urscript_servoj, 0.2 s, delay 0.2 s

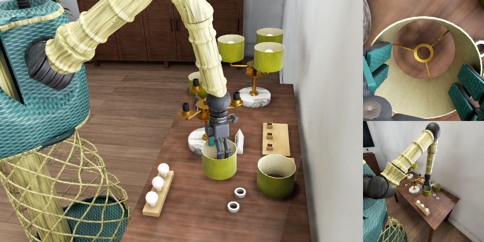R joints 135 30 -13 119 -47 -15 30, 558 -474 120, 0 0 -100, -25 -97 0, 97. Torso joints 689. Base. Camera 0 -1370 937, 35 77 -53, 89 -46 -7
servoj([2.3631, 0.5264, -0.2248, 2.0720, -0.8275, -0.2601, 0.5206])
rq_move(34)
set_torso([0.689])
set_base([0.000, 0.000, 0.0000])

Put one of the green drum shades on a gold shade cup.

servoj([2.3794, 0.5290, -0.2265, 2.0757, -0.8236, -0.2746, 0.5152])
rq_move(31)
